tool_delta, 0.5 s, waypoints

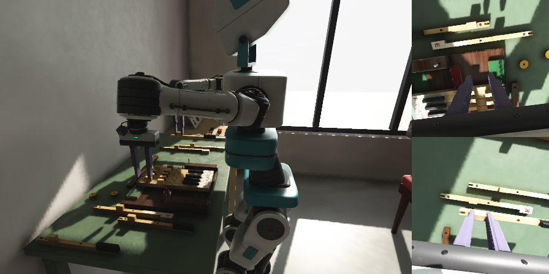R -155 405 1197, 0 100 0, 98 0 -18, 25. L -233 408 730, 0 100 0, -99 0 16, 36. Base. Camera 525, 0 34 94, 100 1 0

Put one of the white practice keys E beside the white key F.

R376495497500499500490 L586557534500500501500 B500500500
